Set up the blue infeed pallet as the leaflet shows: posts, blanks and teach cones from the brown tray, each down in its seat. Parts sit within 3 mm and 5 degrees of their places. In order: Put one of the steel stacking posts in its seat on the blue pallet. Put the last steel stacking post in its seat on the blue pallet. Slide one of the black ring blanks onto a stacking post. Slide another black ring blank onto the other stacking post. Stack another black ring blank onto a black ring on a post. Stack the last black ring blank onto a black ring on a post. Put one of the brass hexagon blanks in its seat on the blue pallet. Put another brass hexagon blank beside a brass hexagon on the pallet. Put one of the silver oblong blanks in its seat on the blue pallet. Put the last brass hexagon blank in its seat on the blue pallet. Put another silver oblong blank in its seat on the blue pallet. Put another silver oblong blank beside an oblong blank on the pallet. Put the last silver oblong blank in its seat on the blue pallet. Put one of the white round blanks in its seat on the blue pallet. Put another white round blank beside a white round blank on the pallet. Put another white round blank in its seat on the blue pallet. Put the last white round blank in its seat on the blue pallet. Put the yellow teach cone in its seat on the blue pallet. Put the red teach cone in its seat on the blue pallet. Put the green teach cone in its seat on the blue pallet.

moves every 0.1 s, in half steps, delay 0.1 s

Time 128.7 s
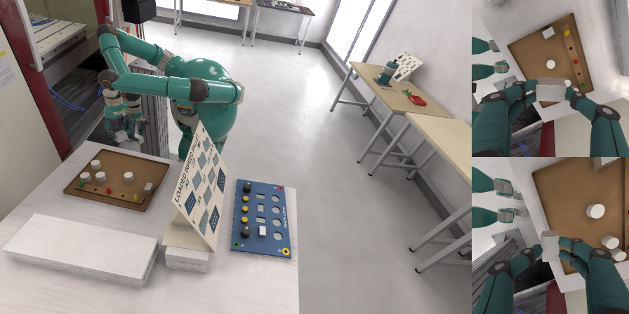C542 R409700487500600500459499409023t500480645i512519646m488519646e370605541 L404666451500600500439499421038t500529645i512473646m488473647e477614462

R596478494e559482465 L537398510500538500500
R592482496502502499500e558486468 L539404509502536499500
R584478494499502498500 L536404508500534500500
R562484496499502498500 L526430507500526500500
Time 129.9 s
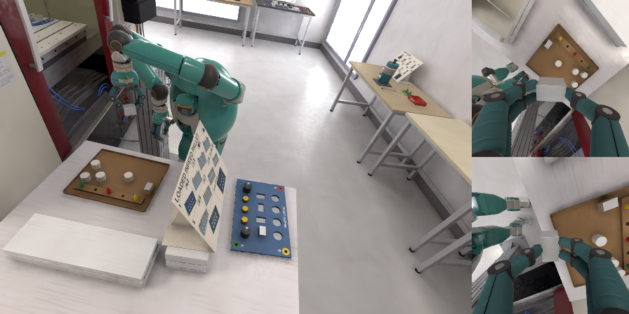C542 R437693485501600500457500410023t500480645i512519646m488519646e388600531 L416636454500600500413500450038t500529645i512473646m488473647e486600465

B478516512
B469522516
B461527520
B456529522
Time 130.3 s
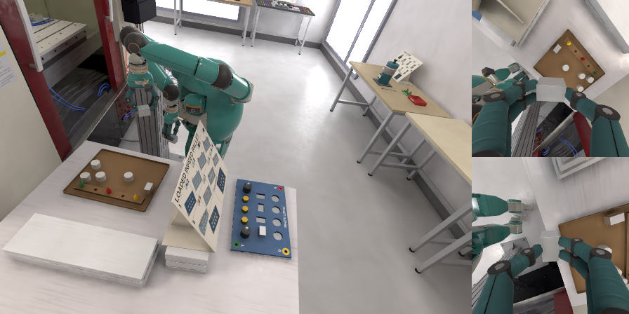C542 R456693489501600500462500408023t500480645i512519646m488519646e405600533 L436636457500600500416500446038t500529645i512473646m488473647e505600472

B452532524
B451533525
L501498502 B451533525
B452532525
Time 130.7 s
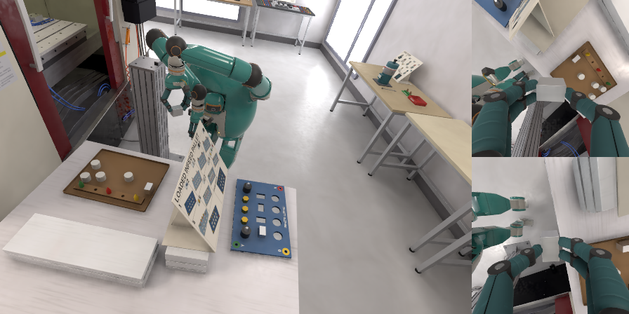C542 R481693497501600500468500405023t500480645i512519646m488519646e424600536 L464636464500600500420500441038t500529645i512473646m488473647e528600481

B455530523
B460526520
B468521517
B476517513
